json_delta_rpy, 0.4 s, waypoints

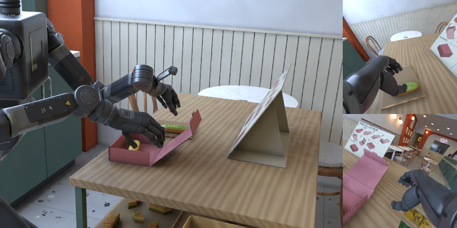R 447 -277 990, 34 32 -88, 94 -10 32, 60, tips 15 9 124, 21 84 125, 4 84 125, -13 85 122, -27 87 109. L 541 115 964, 49 9 -87, -12 -98 -17, 43, tips 15 -18 124, 21 -76 125, 4 -76 125, -13 -76 122, -27 -78 110. Base. Camera 484 -1374 1443, 3 95 -32, 100 -2 4

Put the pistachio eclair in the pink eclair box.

{"right": {"position": {"x": 0.0, "y": -0.3, "z": -0.3}, "grip": 0.63, "thumb": {"thumb_x": -0.1, "thumb_y": 0.3, "thumb_z": 0.0}, "index": {"index_x": 0.0, "index_y": 0.2, "index_z": 0.0}, "middle": {"middle_x": 0.0, "middle_y": 0.1, "middle_z": 0.0}, "ring": {"ring_x": 0.0, "ring_y": 0.2, "ring_z": 0.0}, "little": {"little_x": 0.0, "little_y": 0.1, "little_z": 0.0}}, "left": {"position": {"x": 0.1, "y": -0.7, "z": -75.1}, "rotation": {"roll": -1.7, "pitch": 3.4, "yaw": -0.9}, "grip": 0.58, "thumb": {"thumb_x": 0.0, "thumb_y": 6.3, "thumb_z": 0.0}, "index": {"index_x": 0.0, "index_y": -5.8, "index_z": 0.0}, "middle": {"middle_x": 0.0, "middle_y": -6.3, "middle_z": 0.0}, "ring": {"ring_x": 0.0, "ring_y": -6.3, "ring_z": 0.0}, "little": {"little_x": -0.4, "little_y": -5.7, "little_z": 0.0}}, "base": {"forward": 0.0, "left": -0.1, "turn_left": 0.0}}
